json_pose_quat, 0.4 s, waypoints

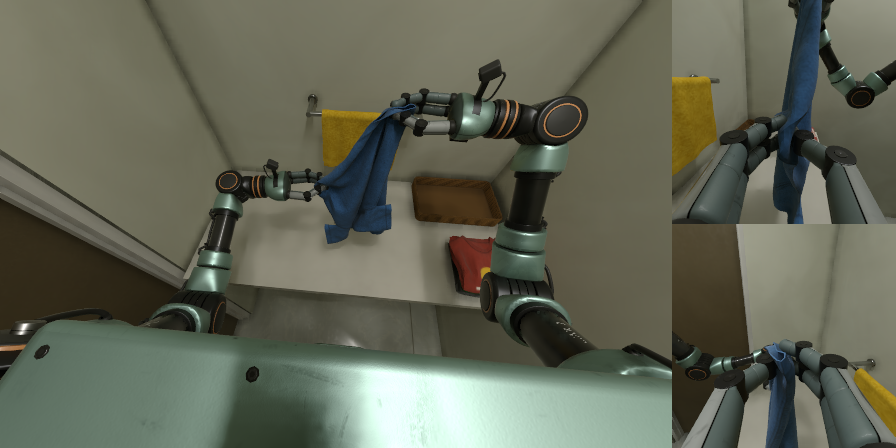R 517 -73 562, 13 99 -5, 99 -13 7, 0, tips 0 -6 146, 12 3 147, -12 6 148. L 531 78 345, 12 -99 1, -99 -12 1, 0, tips 0 8 146, 12 -5 148, -12 -4 147. Base. Head 5 57. Camera 124 6 790, 54 5 -84, 9 -100 0
{"right": {"position": [0.517, -0.073, 0.562], "rotation": [0.436, -0.526, -0.496, -0.536], "gripper": 0.000, "thumb": [0.000, -0.006, 0.146], "index": [0.012, 0.003, 0.147], "middle": [-0.012, 0.006, 0.148]}, "left": {"position": [0.531, 0.078, 0.345], "rotation": [0.476, 0.527, -0.464, 0.530], "gripper": 0.000, "thumb": [0.000, 0.008, 0.146], "index": [0.012, -0.005, 0.148], "middle": [-0.012, -0.004, 0.147]}, "base": [0.000, 0.000, 0.000], "head": [0.087, 0.995]}

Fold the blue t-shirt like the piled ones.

{"right": {"position": [0.522, -0.093, 0.545], "rotation": [0.439, -0.535, -0.489, -0.531], "thumb": [0.000, 0.025, 0.126], "index": [0.012, -0.021, 0.133], "middle": [-0.012, -0.021, 0.133]}, "left": {"position": [0.532, 0.105, 0.372], "rotation": [0.435, 0.571, -0.488, 0.496], "thumb": [0.000, -0.023, 0.126], "index": [0.012, 0.023, 0.133], "middle": [-0.012, 0.018, 0.134]}}
